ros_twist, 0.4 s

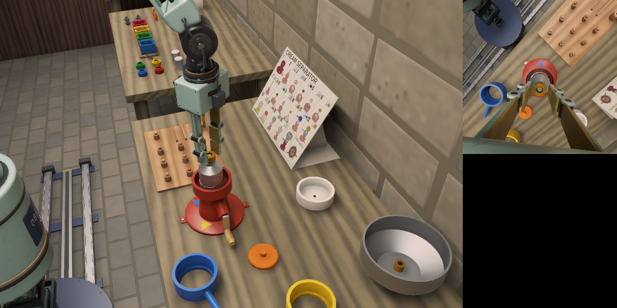R 661 -57 241, 0 0 -100, 81 59 0, 46. Camera 487 -977 974, 20 76 -62, 96 -28 -4

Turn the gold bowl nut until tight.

twist: {linear: {x: 0.000, y: 0.000, z: 0.000}, angular: {x: 0.00, y: 0.00, z: 0.00}}
gripper: {position: 0.022}
